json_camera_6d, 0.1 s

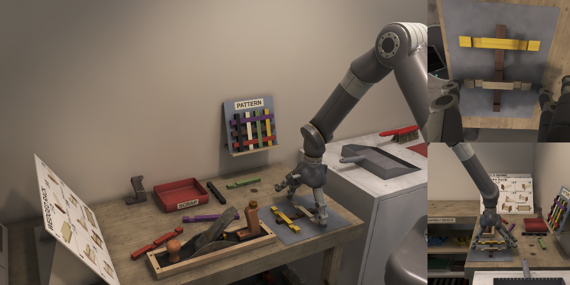R 319 224 1369, -3 91 41, -44 -38 81, 152, tips 0 -92 176, 30 124 157, 0 91 178, -30 120 161. Base. Camera 793, 1 -91 -41
{"arm": {"position": [0.319, 0.224, 1.369], "rotation": [-0.896, 0.157, -0.416, -0.444, -0.380, 0.812], "gripper": 0.152, "thumb": [0.000, -0.092, 0.176], "index": [0.030, 0.124, 0.157], "middle": [0.000, 0.091, 0.178], "ring": [-0.030, 0.120, 0.161]}, "base": [0.000, 0.000, 0.000]}

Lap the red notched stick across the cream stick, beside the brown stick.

{"arm": {"position": [0.319, 0.211, 1.364], "rotation": [-0.896, 0.157, -0.416, -0.444, -0.379, 0.812], "gripper": 0.152, "thumb": [0.000, -0.093, 0.176], "index": [0.030, 0.124, 0.157], "middle": [0.000, 0.090, 0.178], "ring": [-0.030, 0.123, 0.158]}, "base": [0.000, 0.000, 0.000]}
